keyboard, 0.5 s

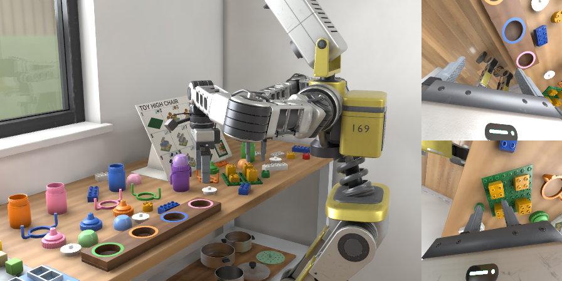R 159 463 1672, 0 100 0, -99 0 -15, 43. L -23 373 1217, 0 100 0, -15 0 99, 110. Base. Camera 545, 0 23 97, 100 0 0

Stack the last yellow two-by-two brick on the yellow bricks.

R> d61 r2 w102 e4
